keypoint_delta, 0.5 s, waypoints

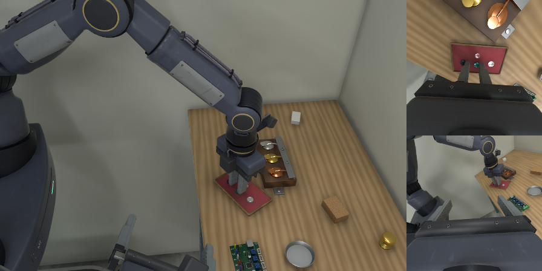R -48 504 318, 3 34 94, 91 38 -16, 110. L 82 718 602, 0 100 0, 59 0 -81, 21. Camera 744, 0 68 73, 100 0 0

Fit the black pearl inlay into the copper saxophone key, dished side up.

R500500500500500500500500500 L485499523501501499501501499
